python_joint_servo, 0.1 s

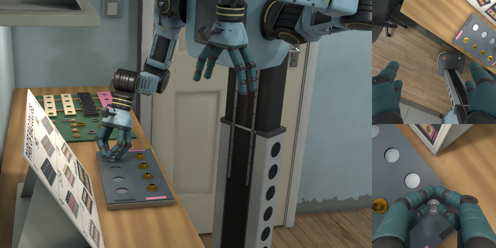R joints -1 15 -27 116 9 -83 102, 438 -110 901, 40 14 -91, 33 -94 0, 0, tips 19 -6 130, 19 8 130, -19 14 131, -19 -16 131. L joints 126 65 -110 109 109 -98 133, 431 290 1209, 0 0 -100, 0 -100 0, 112, tips 19 66 131, 19 -66 131, -19 -66 131, -19 66 131. Torso joints 816. Base. Camera 1281 969 1494, -69 -64 -34, -69 72 5
right.servo_j([-0.009, 0.266, -0.473, 2.018, 0.149, -1.450, 1.785])
right.gripper.move(0.000)
right.move_thumb(0.019, -0.006, 0.130)
right.move_index(0.019, 0.008, 0.130)
right.move_middle(-0.019, 0.014, 0.131)
right.move_ring(-0.019, -0.016, 0.131)
left.servo_j([2.206, 1.128, -1.917, 1.895, 1.895, -1.708, 2.314])
left.gripper.move(0.112)
left.move_thumb(0.019, 0.066, 0.131)
left.move_index(0.019, -0.066, 0.131)
left.move_middle(-0.019, -0.066, 0.131)
left.move_ring(-0.019, 0.066, 0.131)
torso.move(0.816)
base.move(0.000, 0.000, 0.000)

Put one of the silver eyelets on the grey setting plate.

right.servo_j([-0.009, 0.266, -0.472, 2.023, 0.149, -1.456, 1.785])
right.gripper.move(0.023)
right.move_thumb(0.019, -0.024, 0.131)
right.move_index(0.019, 0.023, 0.131)
right.move_middle(-0.019, 0.024, 0.131)
right.move_ring(-0.019, -0.024, 0.131)
